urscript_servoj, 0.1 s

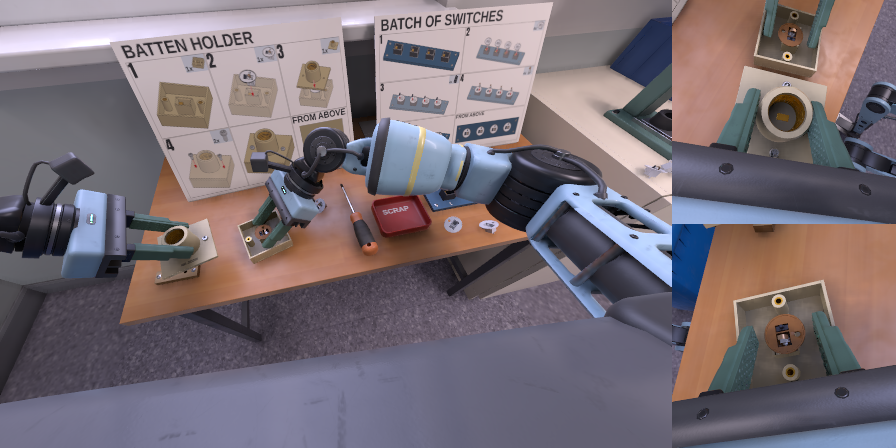R joints 109 16 -85 86 -71 57 -53, 479 105 30, -27 67 -69, 93 37 0, 51. L joints 130 80 -100 131 -75 46 -25, 437 222 96, 22 -64 -74, -93 -36 3, 43. Torso joints 270. Camera 224 -9 427, 54 -7 -84, -13 -99 0
servoj([1.8950, 0.2738, -1.4772, 1.5038, -1.2358, 0.9941, -0.9187]) # right
rq_move(138) # right
servoj([2.2668, 1.3902, -1.7475, 2.2821, -1.3015, 0.8003, -0.4396]) # left
rq_move(155) # left
set_torso([0.270])

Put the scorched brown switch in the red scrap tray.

rq_move(231) # right
rq_move(178) # left
